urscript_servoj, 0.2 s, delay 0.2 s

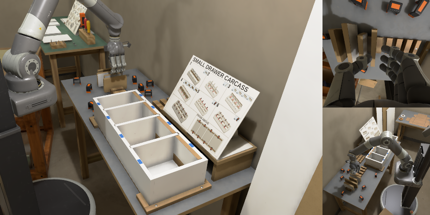R joints -16 32 -11 100 -6 57 91, 615 77 153, 0 2 -100, -27 -96 -2, 23, tips 0 -24 175, 30 22 178, 0 22 178, -30 22 178. Torso joints 762. Base. Camera -378 -1221 835, 64 58 -50, 69 -72 5
servoj([-0.2738, 0.5548, -0.1906, 1.7374, -0.1061, 1.0030, 1.5861])
rq_move(216)
set_thumb([0.000, -0.024, 0.175])
set_index([0.030, 0.022, 0.178])
set_middle([0.000, 0.022, 0.178])
set_ring([-0.030, 0.022, 0.178])
set_torso([0.762])
set_base([0.000, 0.000, 0.0000])

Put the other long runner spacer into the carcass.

servoj([-0.2837, 0.5635, -0.1889, 1.7326, -0.0875, 0.9898, 1.6149])
rq_move(217)
set_index([0.030, 0.022, 0.179])
set_middle([0.000, 0.023, 0.178])
set_ring([-0.030, 0.022, 0.179])
set_base([0.000, 0.000, -0.0002])
